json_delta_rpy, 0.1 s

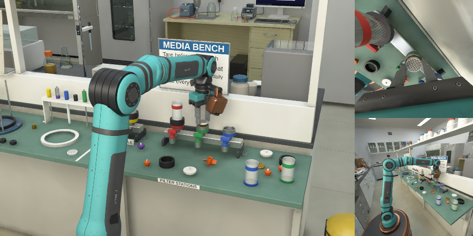R 752 -127 127, 0 0 -100, 85 -53 0, 40. Camera -781 -561 796, 87 31 -38, 33 -94 -1

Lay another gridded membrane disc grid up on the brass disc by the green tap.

{"arm": {"position": {"x": -0.1, "y": 0.1, "z": -2.7}, "grip": 0.33}}
